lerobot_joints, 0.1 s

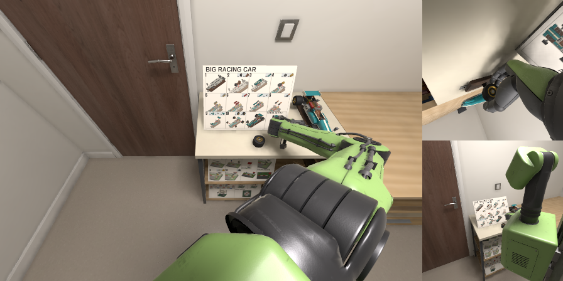R joints -23 66 84 -85 -8, 214 -727 54, -66 -75 1, 57 -52 -64, 52, tips 15 13 124, 24 80 125, 7 80 125, -10 40 66. Torso joints 659. Base. Head -38 52. Camera 109 -47 607, 49 -38 -79, -61 -79 0
{"j1.pos": -23.0, "j2.pos": 65.6, "j3.pos": 83.9, "j4.pos": -85.1, "j5.pos": -8.3, "grip.pos": 54, "thumb_x.pos": 14.8, "thumb_y.pos": 13.0, "thumb_z.pos": 124.4, "index_x.pos": 23.6, "index_y.pos": 79.6, "index_z.pos": 125.4, "middle_x.pos": 6.6, "middle_y.pos": 80.2, "middle_z.pos": 124.9, "ring_x.pos": -9.9, "ring_y.pos": 40.0, "ring_z.pos": 65.9, "t1.pos": 658.8, "forward.pos": 0.0, "left.pos": 0.0, "turn_left.pos": 0.0, "pan.pos": -37.9, "tilt.pos": 52.1}

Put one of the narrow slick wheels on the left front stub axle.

{"j1.pos": -21.8, "j2.pos": 64.9, "j3.pos": 84.4, "j4.pos": -86.2, "j5.pos": -10.2, "grip.pos": 54, "thumb_x.pos": 14.8, "thumb_y.pos": 12.8, "thumb_z.pos": 124.4, "index_x.pos": 23.6, "index_y.pos": 79.7, "index_z.pos": 125.4, "middle_x.pos": 6.6, "middle_y.pos": 80.1, "middle_z.pos": 124.9, "ring_x.pos": -9.9, "ring_y.pos": 40.0, "ring_z.pos": 65.4, "t1.pos": 658.8, "forward.pos": 0.0, "left.pos": 0.0, "turn_left.pos": 0.0, "pan.pos": -37.9, "tilt.pos": 52.1}
